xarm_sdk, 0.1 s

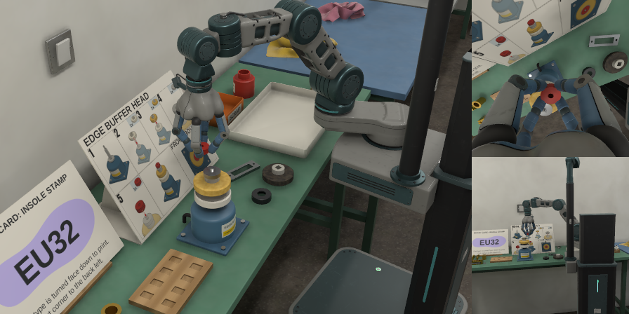R 350 504 221, 0 0 -100, -89 -45 0, 29, tips 0 -23 157, 24 0 157, 0 25 157, -24 0 157. Base. Camera -439 1491 1030, 47 -68 -55, -82 -57 0
arm.set_servo_cartesian([350.1, 503.6, 220.5, -179.9, 0.2, -63.0])
arm.set_gripper_position(152)
arm.move_thumb(0.0, -22.6, 156.9)
arm.move_index(23.7, 0.0, 156.7)
arm.move_middle(0.0, 25.0, 157.3)
arm.move_ring(-24.1, 0.0, 156.9)
base.move(0.0, 0.0, 0.0)

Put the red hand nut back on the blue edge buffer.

arm.set_servo_cartesian([315.5, 527.3, 234.3, -179.9, 0.1, -52.5])
arm.set_gripper_position(72)
arm.move_thumb(0.0, -3.6, 147.2)
arm.move_index(-3.9, 0.0, 140.6)
arm.move_middle(0.0, -4.8, 140.1)
arm.move_ring(4.6, 0.0, 140.7)
